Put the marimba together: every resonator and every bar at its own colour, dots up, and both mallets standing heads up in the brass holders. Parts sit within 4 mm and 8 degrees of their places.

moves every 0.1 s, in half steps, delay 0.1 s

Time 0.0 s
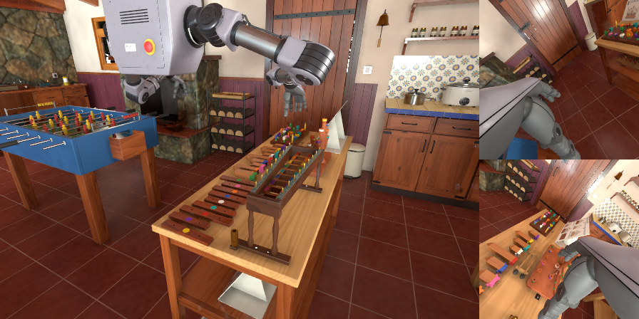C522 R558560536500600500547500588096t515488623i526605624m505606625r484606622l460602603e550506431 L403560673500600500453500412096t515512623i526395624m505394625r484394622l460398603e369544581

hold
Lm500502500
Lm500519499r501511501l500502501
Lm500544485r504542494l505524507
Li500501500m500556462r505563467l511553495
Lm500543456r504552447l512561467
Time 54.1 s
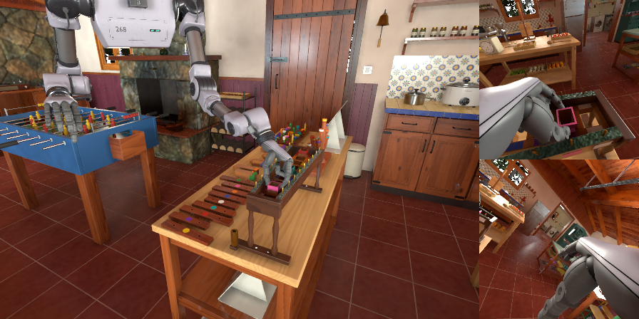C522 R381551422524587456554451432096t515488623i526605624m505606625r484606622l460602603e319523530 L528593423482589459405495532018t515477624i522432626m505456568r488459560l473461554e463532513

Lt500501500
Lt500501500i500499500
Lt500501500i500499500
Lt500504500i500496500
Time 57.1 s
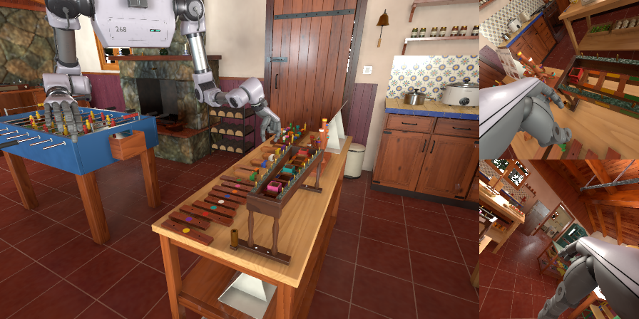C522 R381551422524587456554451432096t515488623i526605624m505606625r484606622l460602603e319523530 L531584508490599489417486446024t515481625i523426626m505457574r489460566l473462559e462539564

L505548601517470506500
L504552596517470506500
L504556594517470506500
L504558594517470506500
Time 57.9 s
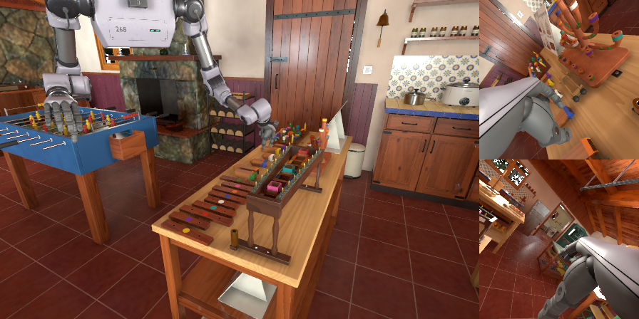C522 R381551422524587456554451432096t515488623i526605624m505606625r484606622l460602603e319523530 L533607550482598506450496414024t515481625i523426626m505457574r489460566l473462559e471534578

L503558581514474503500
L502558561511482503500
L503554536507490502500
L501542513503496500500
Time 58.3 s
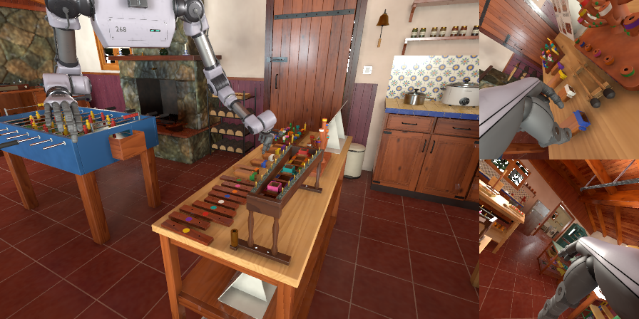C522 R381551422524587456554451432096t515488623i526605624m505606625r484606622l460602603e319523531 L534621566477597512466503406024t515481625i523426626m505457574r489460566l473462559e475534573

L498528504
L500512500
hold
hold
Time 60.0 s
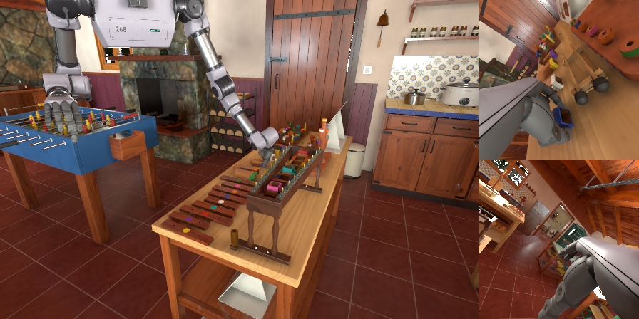C522 R381551422524587456554451432096t515488623i526605624m505606625r484606622l460602603e319523531 L535637568477597511472504404024t515481625i523426626m505457574r489460566l473462559e481535554

Lt500497500i500502500
Lt500494500i500506500
hold
Lt500494500i500506500
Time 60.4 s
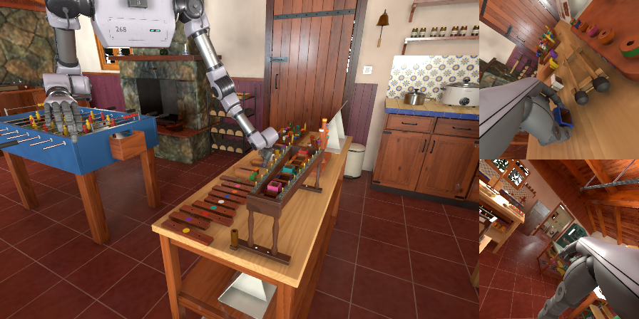C522 R381551422524587456554451432096t515488623i526605624m505606625r484606622l460602603e319523530 L535637568477597511472504404018t515477625i523430626m505457574r489460566l473462559e481535554

Lt500498499i500503499
Lt500496499i500504499m500500498r500500499l500500499
Lm500500497r500500498l500500498
L500492500r500500497
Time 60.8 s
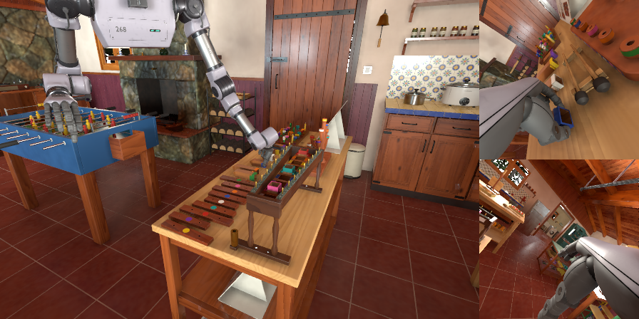C522 R381551422524587456554451432096t515488623i526605624m505606625r484606622l460602603e319523530 L535637568477597511472504404017t515476625i522431626m505457572r489460565l473462558e481535554

L500482500m500500498l500499498
L501464501
L500450500
L500442500
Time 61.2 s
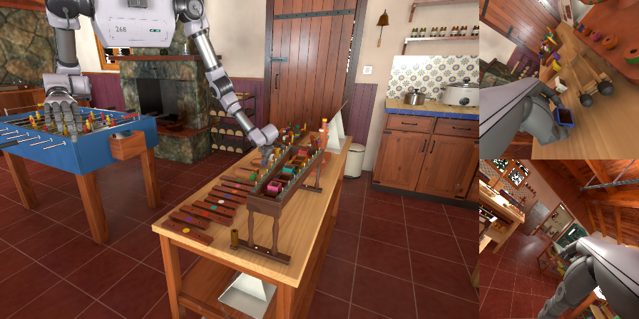C522 R381551422524587456554451432096t515488623i526605624m505606625r484606622l460602603e319523530 L535630568477597511472504404017t515476625i522431626m505457571r489460563l473461557e477535564

L500442500
L500450500
L501462501
L500474500
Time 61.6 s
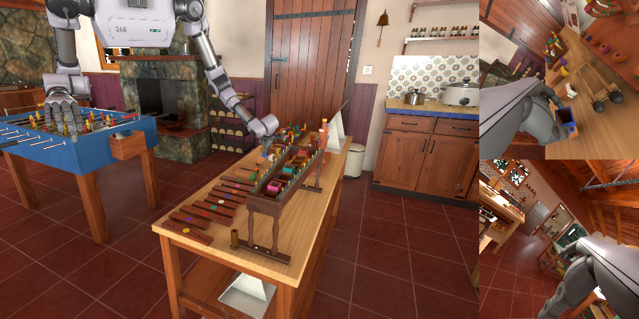C522 R381551422524587456554451432096t515488623i526605624m505606625r484606622l460602603e319523530 L535619568477597511472504404017t515476625i522431626m505457571r489460563l473461557e476533574

L501484499
L500492500
hold
hold
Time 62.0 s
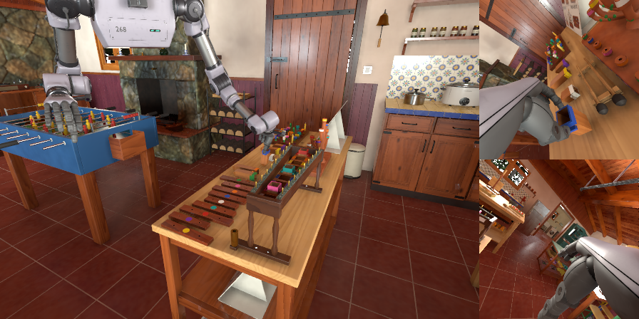C522 R381551422524587456554451432096t515488623i526605624m505606625r484606622l460602603e319523530 L534618568477597511472504404017t515476625i522431626m505457571r489460563l473461557e476533576

hold
L500488497t502493499i500506499m500500498r500499498l500500499
L500472492500502500500i500507498m500500497r500500497l500500498
L501450475500510500500t501492498i499508498m500500497r500500497
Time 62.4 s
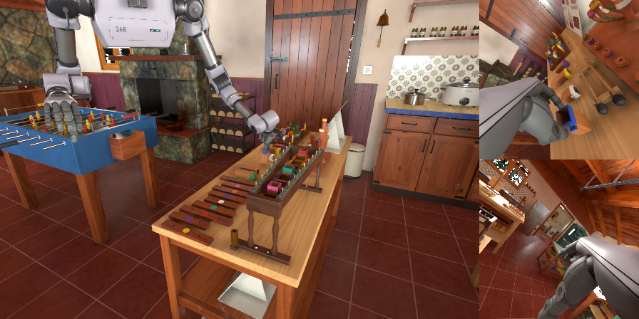C522 R381551422524587456554451432096t515488623i526605624m505606625r484606622l460602603e319523530 L535614566477597511470504405016t515475625i522432625m505457568r489459561l473461555e476532578

L502436455500520500500m500500497r500499497l500500498
L503426435500530500500r500499498l500499498
L502424422500534500500m500499498r500499498
L502424419499534499500
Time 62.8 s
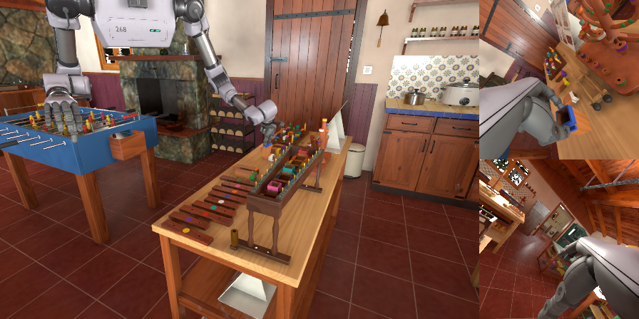C522 R381551422524587456554451432096t515488623i526605624m505606625r484606622l460602603e319523531 L535598552481597516450504413017t514476624i522432625m505456566r488458558l472461553e474533579

L502422417497536500500
L502424419499536501500
L502422417500536500500
L502424417499536499500
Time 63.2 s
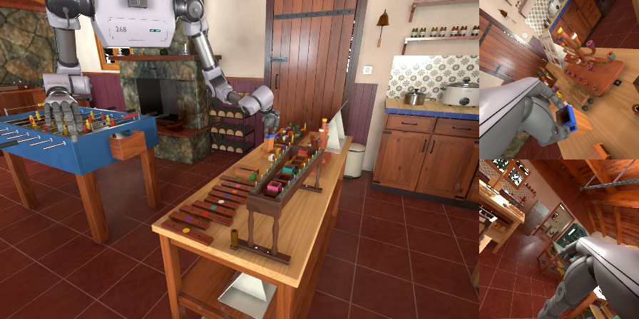C522 R381551422524587456554451432096t515488623i526605624m505606625r484606622l460602603e319523531 L536583537485597519432503427017t514476624i522432625m505456565r488458558l472461553e471536572

L502426414499538499500
L503432411500538500500
L501440407500536500500
L503448402499538499500t503491498m500500499r500499500l500500499
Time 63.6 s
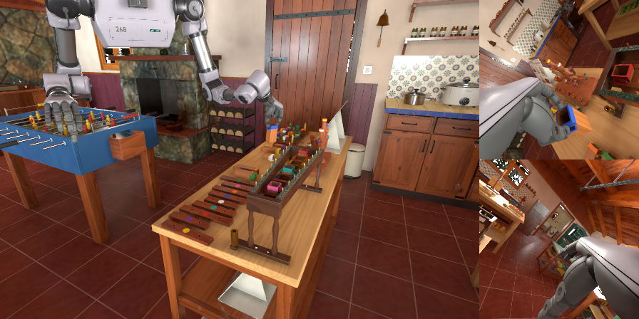C522 R381551422524587456554451432096t515488623i526605624m505606625r484606622l460602603e320523531 L536567516492597522413504452017t514476624i522432626m505456565r488458558l472461553e468539557

L503456400499538499500
L503466397499538499500
L502472392499538499500
L502482390499538499500
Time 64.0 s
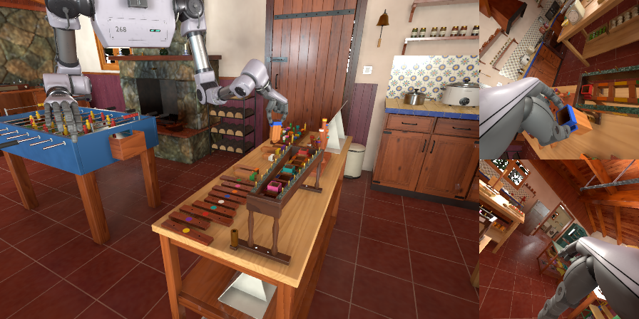C522 R381551422524587456554451432096t515488623i526605624m505606625r484606622l460602603e320523531 L537560496498597523403504475017t516476624i522432626m505456564r488457558l472461552e463539538

L503490391499536499500
L503496391497536500500
L504500388496536498500
L503502397497534497500
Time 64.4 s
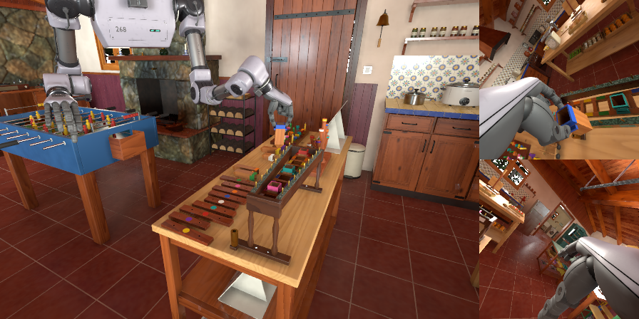C522 R381551422524587456554451432096t515488623i526605624m505606625r484606622l460602603e320523531 L538559470505598521400505504017t516476624i522432626m505456564r488457558l472461552e460536522

L503504402499532499500t500492499
L503508408497530500500
L502510417496526498500
L502518428497524500500
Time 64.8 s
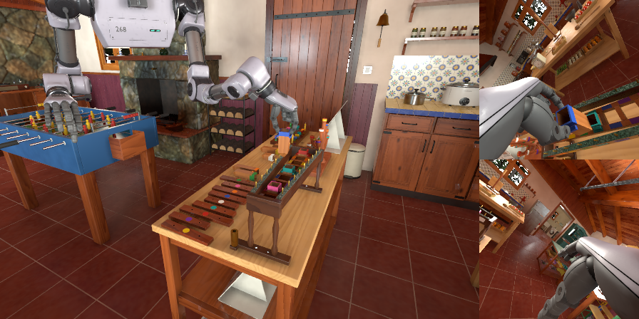C522 R381551422524587456554451432096t515488623i526605624m505606625r484606622l460602603e319523531 L539560452510598519403505523017t515476625i522432626m505456564r488457558l472461552e460531511

L501522442497520500500
L502524466
L500524492
L501516501t502491498
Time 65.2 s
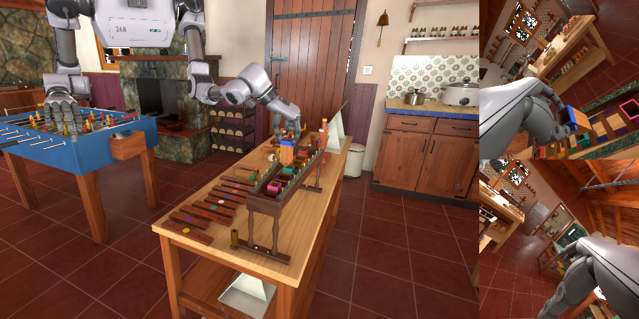C522 R381551422524587456554451432096t515488623i526605624m505606625r484606622l460602603e319523531 L539565444512598518405506532017t515476625i522432626m505456564r488457558l472461552e461529508

hold
hold
hold
L500512500499500501500
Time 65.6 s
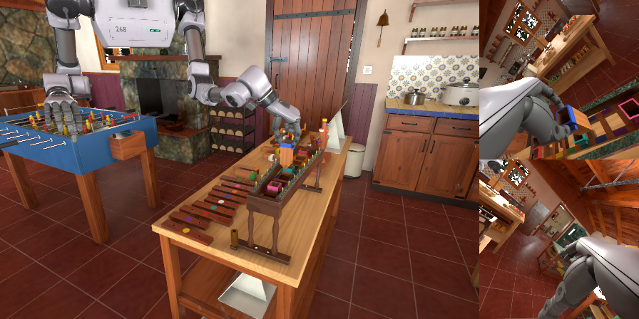C522 R381551422524587456554451432096t515488623i526605624m505606625r484606622l460602603e319523530 L539565444512598517405506532017t515475624i522432626m505456564r488457558l472461552e461530508

L500526500496500501500
L501540501494500503500
L501552501493498504500
L501558501496498504500
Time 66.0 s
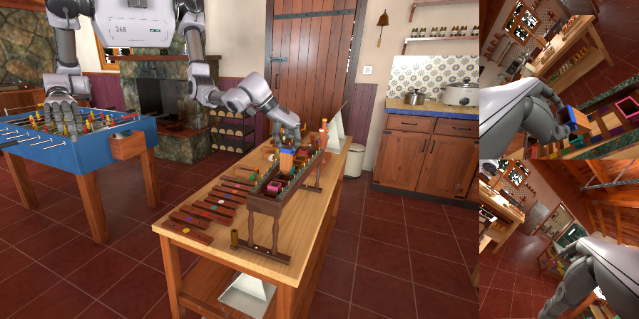C522 R381551422524587456554451432096t515488623i526605624m505606625r484606622l460602603e319523530 L539573444510599514405505531017t515475624i522432626m505456564r488457558l472461552e462531510

L500560500
L500562500
L500560500
L500550500
